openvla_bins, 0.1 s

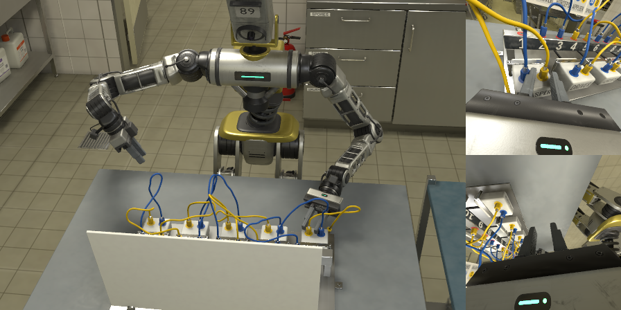R -286 4 1835, 51 69 51, -3 -58 82, 28. L 231 214 1748, -47 71 -53, -86 -26 43, 28. Base. Camera 1240, -4 -82 -57

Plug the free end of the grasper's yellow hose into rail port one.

128 128 128 128 128 128 65 132 118 131 129 128 128 66 128 128 128
